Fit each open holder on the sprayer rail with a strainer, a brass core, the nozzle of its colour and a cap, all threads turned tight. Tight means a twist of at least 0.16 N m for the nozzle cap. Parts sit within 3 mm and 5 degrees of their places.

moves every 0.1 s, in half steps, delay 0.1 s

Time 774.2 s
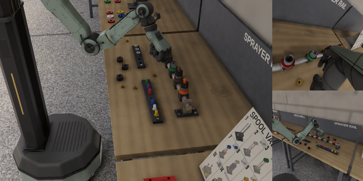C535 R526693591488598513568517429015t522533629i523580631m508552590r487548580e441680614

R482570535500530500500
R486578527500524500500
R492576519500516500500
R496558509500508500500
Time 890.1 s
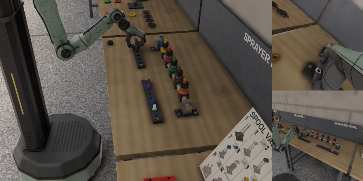C535 R499716672500600500597500524006t522537628i524572630m508553582r487549573e399698632

R502452498m500500496r500501497
R511434496
R529422490500502502500m500501497r500501497
R549420482500504502500
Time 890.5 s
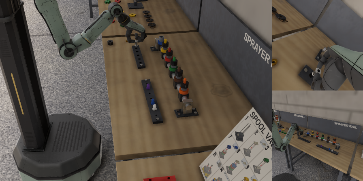C535 R499708671501600500597499524006t522537628i524572630m508553578r487550570e404696634

R567428476500504500500
R578440473500504500500m500501499r500501499
R587452469500504500500
R591464467500506500500
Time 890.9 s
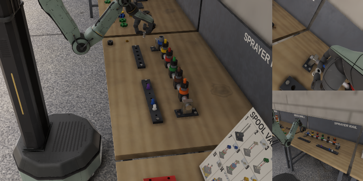C535 R513690667500600500598500521006t522537628i524572630m508554576r487551568e423690638

R585476470500506500500
R574486474
R552498481498504498500
R529504490
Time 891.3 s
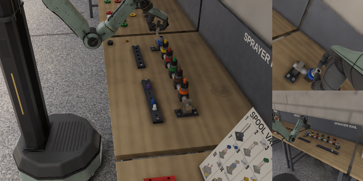C535 R532684660499600500598501518007t522537628i524572630m508554576r487551567e439682637

R511506496
R502502498500500498500
hold
hold
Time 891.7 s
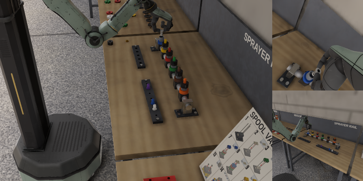C535 R536685659500600500599500516007t522537628i524572630m508554576r487551567e441681637

R500506502502500498500
R500510502503500497500
R500512500
R500514500
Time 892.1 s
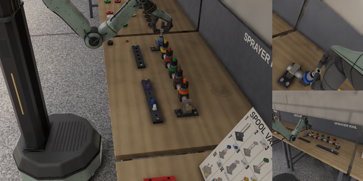C535 R536686659501600501599499516007t522537628i524572630m508554576r487551567e439682636

R500516500
R502518500
R500516500
R498516500
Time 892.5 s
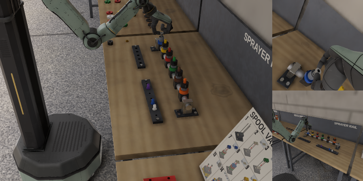C535 R536689659502600501599498516007t522537628i524572630m508554576r487551567e437683636

R500512500
R502508500
R500504500
hold
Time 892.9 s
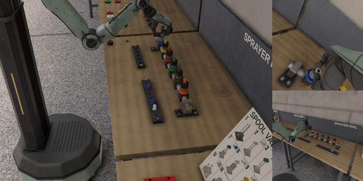C535 R536692659501600501599498516007t522537628i524572630m508554576r487551567e436684636

hold
hold
Rt501503499i501496498
R500500500500498500500t500501500i500499500
Rt500499500i500501500
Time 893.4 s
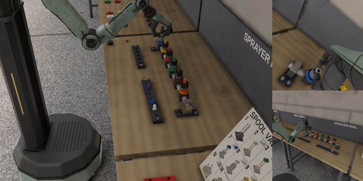C535 R536692659501600501599498517007t523537628i524572630m508554576r487551567e436684636

hold
Rt500499500
Rt500499500i500501500
Rt500496500i500503499
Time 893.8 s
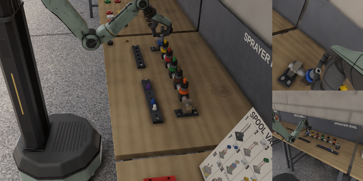C535 R536693659502600501598498517009t522536628i524573631m508554576r487551567e436684636

Rt500494501i499507499m500499504r500499503
Rt500496500i499506500m500498508r500497507
Rt499500500m500498509r500497508
Rt500502500i500501501m500499509r500498507
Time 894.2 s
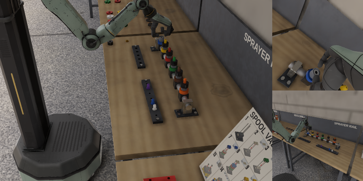C535 R536693659501600501598498517017t522531629i523579630m508553579r487550570e436684636

R500498502m500500507r500500506
R497486503
R490472508500498500500
R469466528500496502500
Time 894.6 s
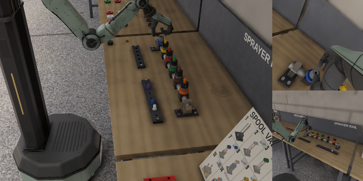C535 R535690660502600501598498517015t522533629i523580631m508552589r487548579e436684636

R446468547499494506500
R429482560498492510500
R421494568496490509500
R420506570496490509500
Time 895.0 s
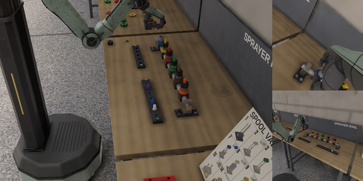C535 R523685670497600500597502522015t522533629i523580631m508552590r487549580e435684640

R420516570498490510500
R421522566498490510500
R423530567498490510500
R426538565498490510500
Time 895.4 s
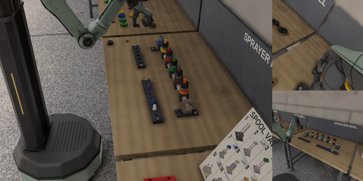C535 R507688683493600497595508529015t522533629i523580631m508552590r487549580e427687646

R429548562498492510500
R434558557498492508500
R441568550498492508500
R457572537
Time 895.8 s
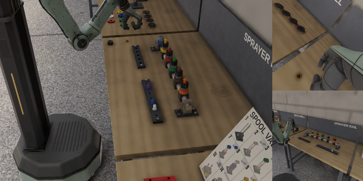C535 R489700698486599494592515535015t522533629i523580631m508552590r487549580e416691648

R472572524501498504500
R487554511502498502500
R495534503
R498516500
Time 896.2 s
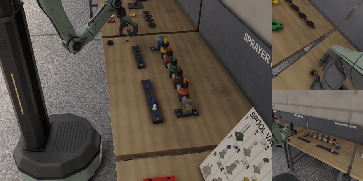C535 R484713702484598493591518537015t522533629i523580631m508552590r487549580e408694645

hold
hold
hold
hold
R502510500
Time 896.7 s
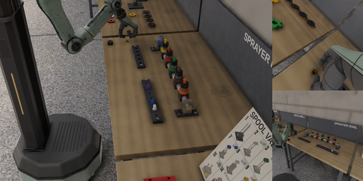C535 R484715702484598494591517537015t522533629i523580631m508552590r487549580e407694644

R502520500t500501500i500498500
R500526500t500504500i500495500
R500524500i500495500
R500518500t500504500i501495500
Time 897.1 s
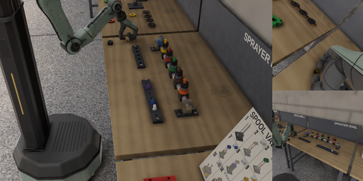C535 R484719702484598494591517537011t522535629i523577631m508552590r487549580e406695644

R500510500i501494500
Rt500502500
R498506500t500502499i500495500
Rt500499499i500499500
Rt500501499i500498499m500500498r500500498
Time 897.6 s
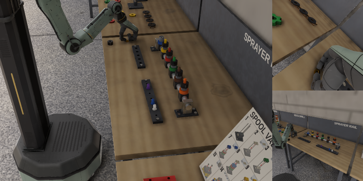C535 R484720702484599494591517537006t522537629i524571631m508552590r487549580e406695643

Rt500502498m500499496r500500496
Rt500504499i500497499
Rm500500496r500500496
Ri501496499m500500496r500500497
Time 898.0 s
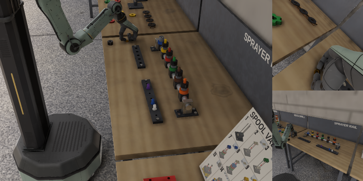C535 R484720702484599494591517537006t522537628i524571630m508552587r487549577e405695643

R498502500t501505498i501495498m500500496r500500497
R498494498m500500496r500501497
R500478498
R505448495m500500496r500501497
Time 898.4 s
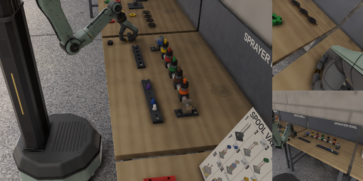C535 R484720702484599494591517537005t522537629i524571630m508552582r487549573e406695643

R512428491
R525418479500502500500m500501497r500501497
R538416468500506500500
R551424458498506502500
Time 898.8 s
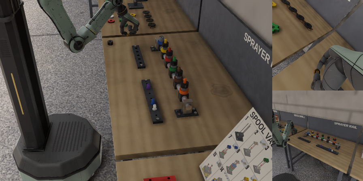C535 R487706700484599494592517537006t522537629i524571630m508552578r487550569e412693646

R559434450498508502500i501495498m500501499r500501499
R564444445500508500500
R567452441500508500500
R571460440500508500500
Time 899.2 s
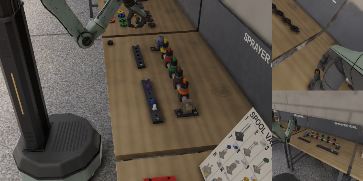C535 R499691689484599495593517531006t522537629i525571630m508554576r487551568e426687649

R573468439498510500500
R574478437498510500500
R574484435500510500500
R576492435500510498500
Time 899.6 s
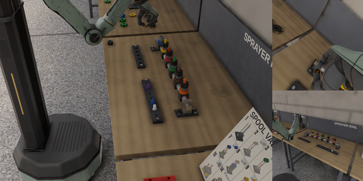C535 R515684676483598496595518525006t522537629i525571630m508554576r487551567e439681646

R574502437498510498500
R564516445498508498500
R551528456500506498500
R530528474500504498500
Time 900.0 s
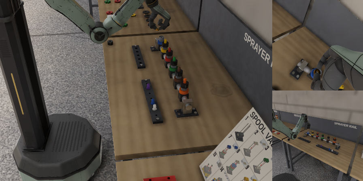C535 R531684663482598497597518518006t522537629i525571630m508554576r487551567e447676640

R513524489
R502516498
hold
hold
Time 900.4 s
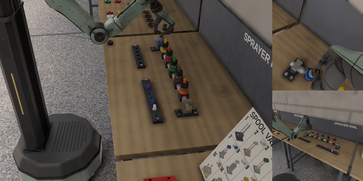C535 R536689659482598498597518516006t522537629i525571630m508554576r487551567e447676638

hold
R500502502
R500506502
R500510502
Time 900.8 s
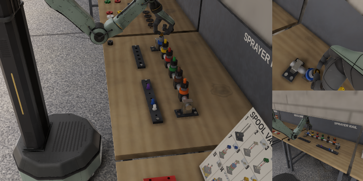C535 R536690659483599498597517516006t522537629i525571630m508554576r487551567e447676638

R500510500
R500508500
R500506500
hold
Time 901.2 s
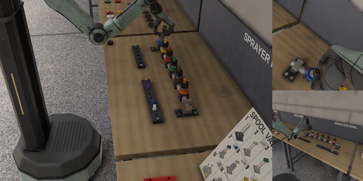C535 R536692659483598497597517516006t522537629i525571630m508554576r487551567e446677638

hold
R500500500
hold
Rt500504498i500496498
Rt500501500i500499500
R500500500500498500500t500499500i500501500
hold
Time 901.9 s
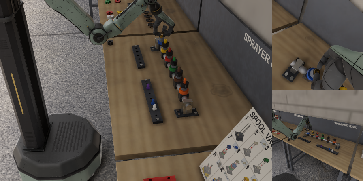C535 R536692659483599497597517516006t522537629i524571630m508554576r487551567e446677638

Rt500499500i500502500
Rt500498500i500502500
Rt500496500i500504500
Rt500495500i499507500m500499504r500499503
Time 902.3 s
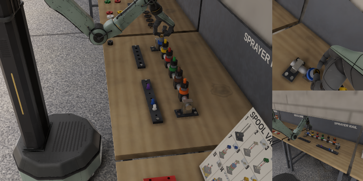C535 R536692659483599497597517517009t522535629i524572630m508554576r487551567e446677638

Rt500498500m500499508r500497507
R500498500t500503500i499502500m500498509r500497508
R500484498m500500507r500498508
R498470491m500500506r500500505
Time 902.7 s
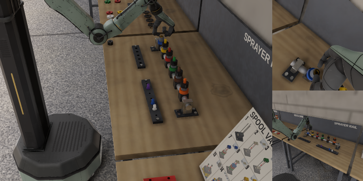C535 R536692659483599497597517517014t522532629i523579630m508552583r487549574e446677638

R494458464500502498500r500500504
R488456434500504498500
R485464411500506498500
R484476400498508498500
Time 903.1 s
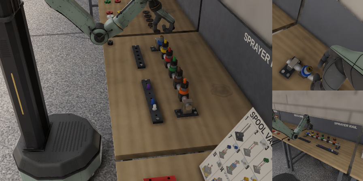C535 R535685654484599498597516516011t522535629i523578630m508552589r487548579e448676635

R484488398499508496500
R484494398499506496500
R483498396498506498500
R483500396500508498500
